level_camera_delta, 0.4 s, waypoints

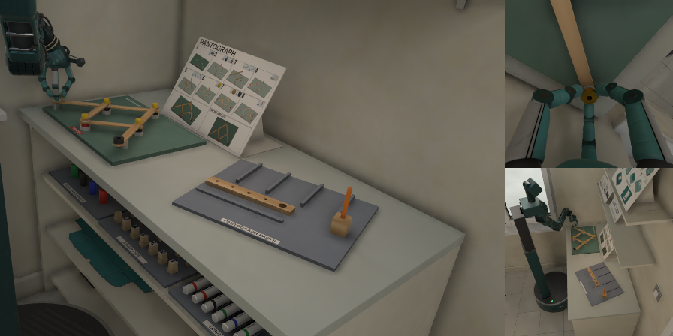R -580 549 1557, 0 100 0, -69 0 -73, 26, tips 0 -20 152, 19 11 152, -19 11 153. Base. Camera 1393, 5 43 90, 99 -12 0

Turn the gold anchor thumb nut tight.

R500500500501414500499t500501500i498499500m502499500 B500500500
